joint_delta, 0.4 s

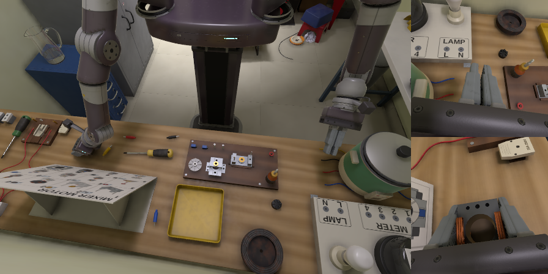R joints 21 74 56 23 -85 45 -36, 437 -498 21, -1 -75 -66, -100 1 1, 58. L joints 52 17 85 62 105 45 20, 423 400 177, 77 -13 -63, -17 -99 -1, 7. Torso joints 859. Base. Camera 739 89 738, -49 -10 -87, -14 99 -4

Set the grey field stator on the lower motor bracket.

R479318604582543484551490 L502501500500498501500502 B500500500
